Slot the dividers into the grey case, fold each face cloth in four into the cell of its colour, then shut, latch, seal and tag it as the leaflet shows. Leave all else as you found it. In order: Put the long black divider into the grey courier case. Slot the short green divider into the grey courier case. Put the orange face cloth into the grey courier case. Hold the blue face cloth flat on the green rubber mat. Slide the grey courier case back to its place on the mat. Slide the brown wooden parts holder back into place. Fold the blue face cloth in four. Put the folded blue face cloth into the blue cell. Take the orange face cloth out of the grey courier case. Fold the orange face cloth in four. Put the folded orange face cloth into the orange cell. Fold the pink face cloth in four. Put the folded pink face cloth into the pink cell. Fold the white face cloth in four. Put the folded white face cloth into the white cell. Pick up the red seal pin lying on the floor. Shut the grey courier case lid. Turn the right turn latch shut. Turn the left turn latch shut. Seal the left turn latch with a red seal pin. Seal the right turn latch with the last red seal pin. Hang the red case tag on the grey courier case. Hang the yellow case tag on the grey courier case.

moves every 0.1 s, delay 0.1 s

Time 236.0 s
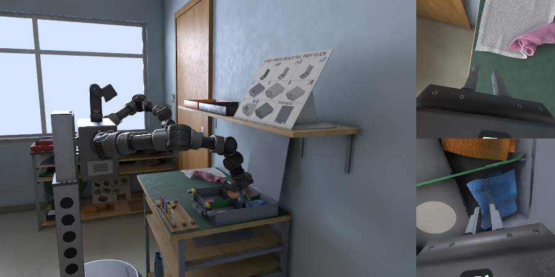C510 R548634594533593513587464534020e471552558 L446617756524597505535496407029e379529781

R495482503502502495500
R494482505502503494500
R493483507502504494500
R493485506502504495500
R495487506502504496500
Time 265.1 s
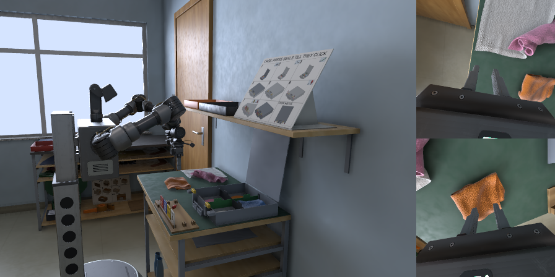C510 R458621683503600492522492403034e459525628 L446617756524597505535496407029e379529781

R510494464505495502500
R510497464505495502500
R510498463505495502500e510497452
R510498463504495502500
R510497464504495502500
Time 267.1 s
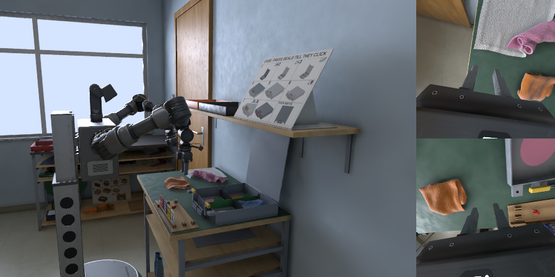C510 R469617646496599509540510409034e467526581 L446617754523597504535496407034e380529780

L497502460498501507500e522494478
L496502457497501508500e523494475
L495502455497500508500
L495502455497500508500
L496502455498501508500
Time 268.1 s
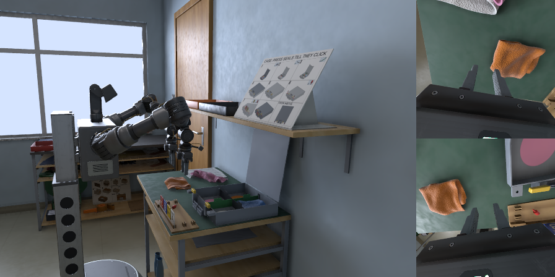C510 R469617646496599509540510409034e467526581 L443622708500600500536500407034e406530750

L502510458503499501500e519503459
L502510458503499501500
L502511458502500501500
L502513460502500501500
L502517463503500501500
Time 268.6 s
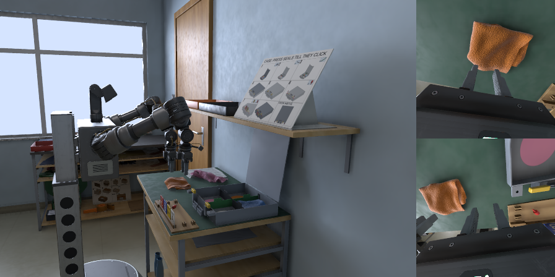C510 R469617646496599510540511409034e467526581 L445627686498600505536505407034e416533728

L501521468503500501500
L501523476502500501500
L501520484502500501500
L500515491
L500508496
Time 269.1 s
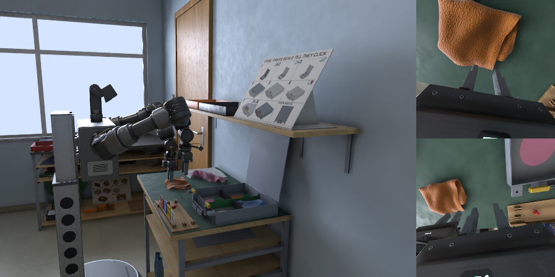C510 R469617646496599510540511409034e467526581 L445637674495599509536510407034e420540715

L500503498
hold
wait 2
L500500500
L500502500
L500504501
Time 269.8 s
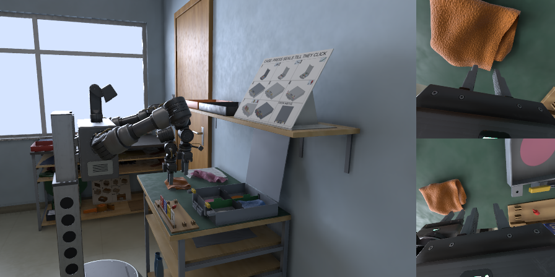C510 R469617646496599510540511409034e467526581 L445639672496599509536510407034e421542713

L500505501
L500507501
L499508500
L499509500
L499509500
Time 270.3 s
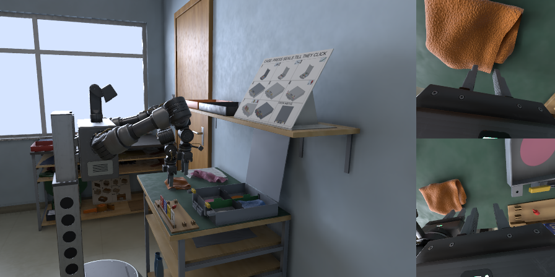C510 R469617646496599510540511409034e467526581 L445643673495599509536510407034e421544713

L500508500500500499500
L500506500
L499504500
L500503500
L500501500
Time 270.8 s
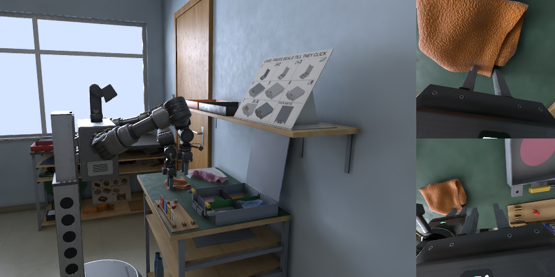C510 R469617646496599510540511409034e467526581 L445646673496599509536510407034e422547713

hold
hold
L500501501
L500502501
L500502500
L500502500
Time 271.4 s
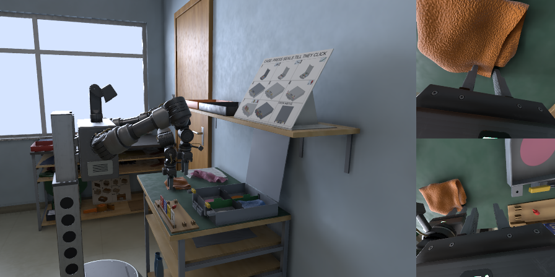C510 R469617646496599510540511409034e467526581 L445647673496599509536510407034e422547713

L499503500
hold
L500502501
L500502501
hold
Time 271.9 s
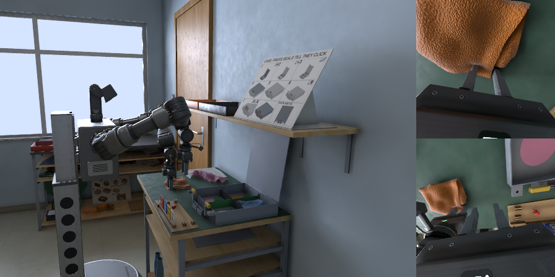C510 R469617646496599510540511409034e467526581 L445648673496599509536510407034e422548713

hold
L500501501500500500497
L500502501
L499502502
L499502502500500500497
hold
L499502502500500500497
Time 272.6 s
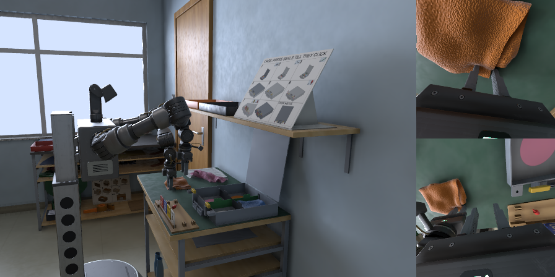C510 R469617646496599510540511409034e467526581 L445648673497600509536510407029e422548714

L499502503
L499502503499500500497
hold
L500502502500500500497
L499502503
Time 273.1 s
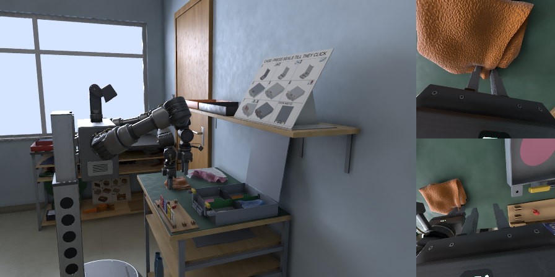C510 R469617646496599510540511409034e467526581 L445648674497600509536509407020e422548715

L500502502500500500497
L500502502
L500502502499500500497
hold
L500503502499500500497
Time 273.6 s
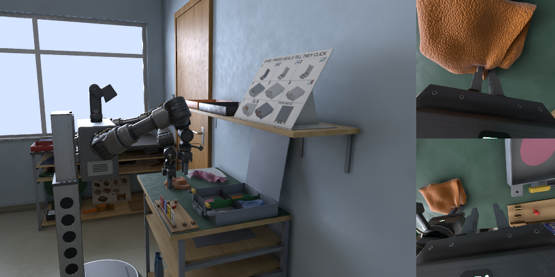C510 R468617646496599510540511409034e467526581 L444648675497600508536509407013e422548716

hold
L500502501499500499497
L500502502
L500503501
L500502501
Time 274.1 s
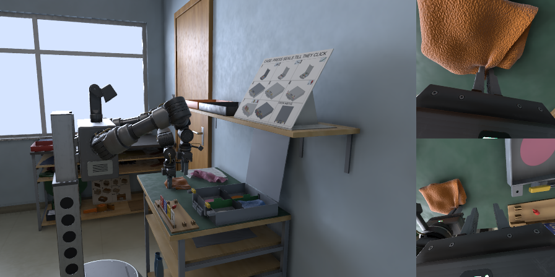C510 R469617646496599510540511409034e467526581 L444648675497600507536508407007e422548718

L500502502
hold
hold
L500503502500500500497
hold
hold
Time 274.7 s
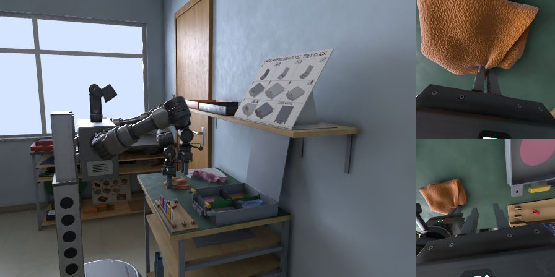C510 R469617646496599510540511409034e467526581 L444648675497600507536507407007e422548718

hold
L500502501
hold
L500503501499500500508
hold
L500502501500500500500
hold
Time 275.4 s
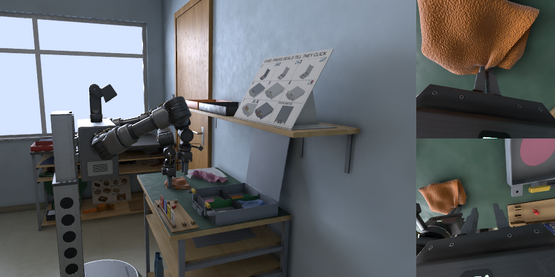C510 R468617646496599510540511409034e467526581 L444648675497600506536507407004e422548719

L500501501
L500499502499501500500
L500493503499502500500
L499486505498503499500
L499480505497505499500
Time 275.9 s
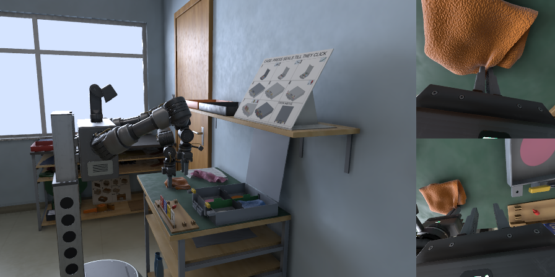C510 R469617646496599510540511409034e467526581 L444646676498600506535506406004e422547720

L499477506497506499500
L499475508497507499500
L498477511496509498500
L497479515496511498500
L496481518497513498500
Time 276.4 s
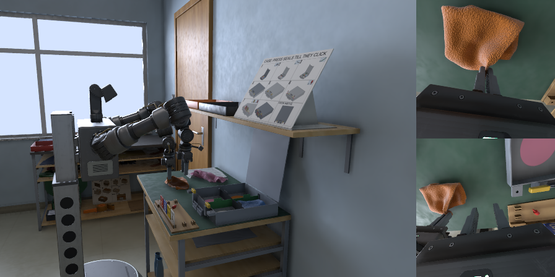C510 R469617646496599510540511409034e467526581 L443633682501600499520499402004e416537732

L496482520497515498500
L496483520497515497500
L496483521497515497500
L495484521498515498500e483485524
L495483521498515498500e482485524
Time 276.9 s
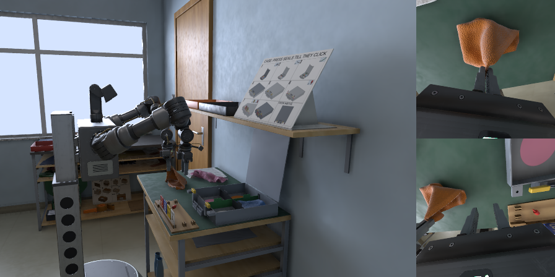C510 R469617646496599510540511409034e467526581 L441624692505600493493494400004e408530745

L495483521497515497500e481487525
L496483520497515497500e480490526
L496484521497515498500e480491525
L496483521497515498500
R500500500 L495483520497515497500
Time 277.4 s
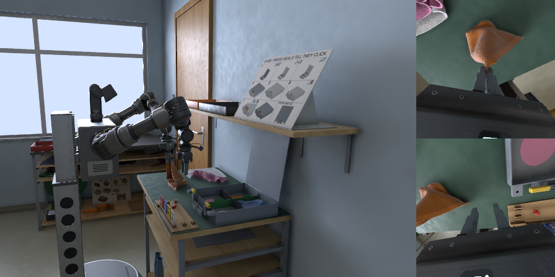C510 R469617646496599510540511409034e467526581 L439616702507599487469490405004e400525756

L495484519498514497500
L496486517498513498500
L497489513498510499500
L498493509499506499500
L499496505500503499500
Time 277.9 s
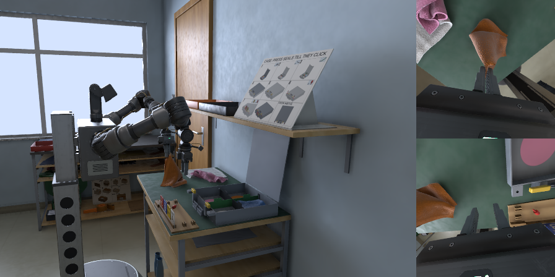C510 R469617646496599510540511409034e467526581 L437609710508598482449488415004e390522766

hold
L500499500500501500500
L500500500
hold
hold
R499500500500502500500
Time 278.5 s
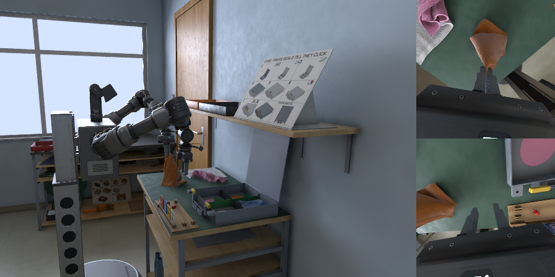C510 R469617646496599510540511409034e467526581 L437608711508598482447489416004e389521767

R497500501500504500500
R495501501499508500500
R492501502498512500500
R490501503498516500500
R489502504498518500500e498495510
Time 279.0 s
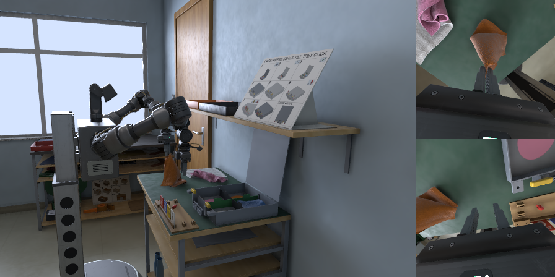C510 R466617647497600508527509404034e468525583 L437608711508598482447489416004e389521767

R488502503498519500500e498496511
R488501503498519500500
R488501504498519500500
R488502503497519500500
R488502503497519500500
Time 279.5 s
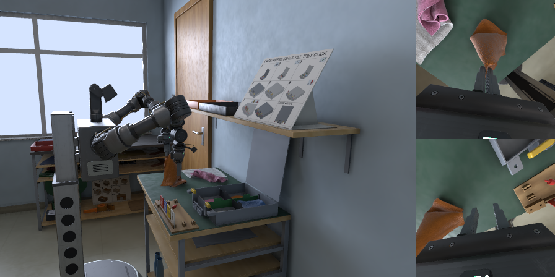C510 R460618648500600505492505400034e467524589 L437608711508598482447489416004e389521767

R488502503498518500500
R488502503498519501500
R488502504498519501500
R487504506499519501500e499498513
R487505508500519500500
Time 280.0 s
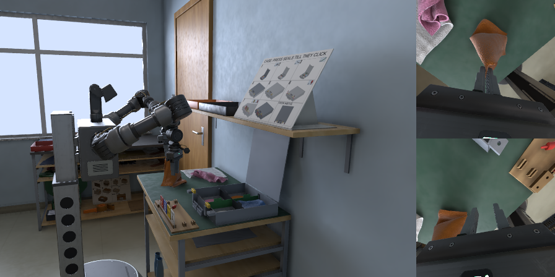C510 R455619650500600501462501407034e467524594 L437608711508598482447489416004e389521767

R487506510501519500500
R486507511502519501500
R486508512503519501500
R486508512503519501500
R486508512502519501500
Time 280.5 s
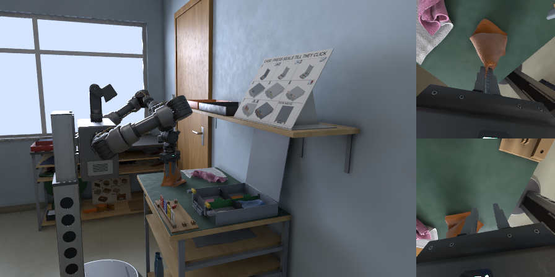C510 R448622655500600503433502426034e467526601 L437608711508598482447489416004e389521767

R485508512502519501500
R486508512503519501500
R486508512503519501500e499504515
R486508512503519501500e498503517
R486508512502519501500
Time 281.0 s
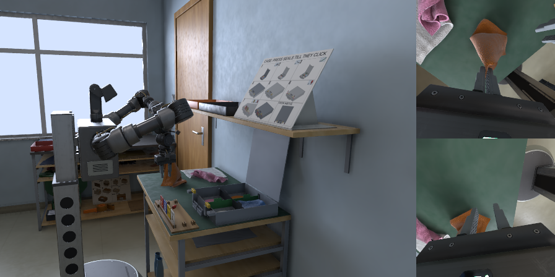C510 R440627661500600508412504453034e468529609 L437608711508598482447489416004e389521767

R487508513502519501500
R488509515503519501500
R491511519503518500500
R494513523502519500500
R496513526501519499500
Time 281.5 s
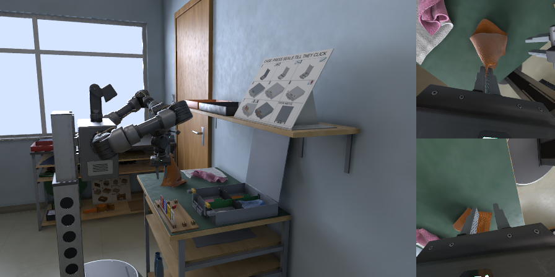C510 R434632669502599512401504485034e466532620 L437608711508598482447489416004e389521767

R497513526501519499500
R498511523502516499500e491508525
R498510519502514500500e492506520
R498507513501510500500e494505515
R499504508501506499500
